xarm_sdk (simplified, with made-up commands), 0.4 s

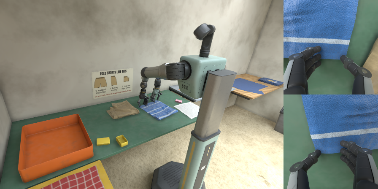R 654 -110 23, 1 2 -100, -11 99 2, 52, tips 0 -36 145, 23 34 147, 0 34 147, -23 34 147. L 624 94 22, 0 0 -100, -11 99 0, 51, tips 0 35 145, 23 -34 147, 0 -34 146, -23 -34 146. Base. Camera -613 944 830, 75 -51 -42, -53 -84 7
right.set_servo_cartesian([654.0, -110.3, 22.9, 179.0, 0.4, -173.5])
right.set_gripper_position(352)
right.move_thumb(0.0, -36.0, 145.1)
right.move_index(23.0, 33.6, 146.6)
right.move_middle(0.0, 33.9, 146.7)
right.move_ring(-23.0, 33.6, 146.5)
left.set_servo_cartesian([623.9, 94.0, 22.4, -179.9, -0.2, -173.9])
left.set_gripper_position(346)
left.move_thumb(0.0, 35.5, 144.9)
left.move_index(23.0, -33.9, 146.6)
left.move_middle(0.0, -33.5, 146.3)
left.move_ring(-23.0, -33.7, 146.5)
base.move(0.0, 0.0, 0.0)

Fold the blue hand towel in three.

right.set_servo_cartesian([654.5, -110.0, 17.6, 178.8, 0.5, -173.5])
right.set_gripper_position(351)
right.move_thumb(0.0, -35.3, 145.0)
right.move_index(23.0, 33.4, 146.6)
right.move_middle(0.0, 34.1, 146.6)
right.move_ring(-23.0, 33.8, 146.5)
left.set_servo_cartesian([624.9, 95.8, 16.0, -179.5, -0.1, -174.0])
left.set_gripper_position(343)
left.move_thumb(0.0, 35.1, 145.1)
left.move_index(23.0, -34.5, 146.4)
left.move_middle(0.0, -34.1, 146.1)
left.move_ring(-23.0, -34.2, 146.3)
base.move(0.2, 0.0, 0.0)
